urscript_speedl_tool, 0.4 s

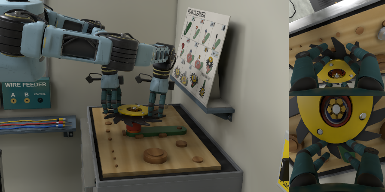R 59 447 1246, -8 100 1, 12 0 99, 42, tips 18 -29 131, 19 29 131, -19 26 130, -19 -26 131. L -104 447 1265, 8 100 -1, 12 0 99, 42, tips 19 29 131, 19 -29 131, -19 -26 131, -19 27 131. Base. Camera 563, 1 30 95, 100 -4 0

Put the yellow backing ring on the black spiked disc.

speedl(in_tool([-0.020, 0.001, -0.002, 0.00, 0.00, 0.00]), a=5) # right
rq_move(161) # right
set_thumb([0.000, 0.000, 0.000]) # right
set_index([0.000, 0.000, 0.000]) # right
set_middle([0.000, 0.000, 0.000]) # right
set_ring([0.000, 0.000, 0.000]) # right
speedl(in_tool([0.020, 0.001, 0.000, 0.00, 0.00, 0.00]), a=5) # left
rq_move(159) # left
set_thumb([0.000, 0.000, 0.000]) # left
set_index([0.000, 0.000, 0.000]) # left
set_middle([0.000, -0.016, 0.004]) # left
set_ring([0.000, 0.014, 0.002]) # left
set_base([0.000, 0.000, 0.000])
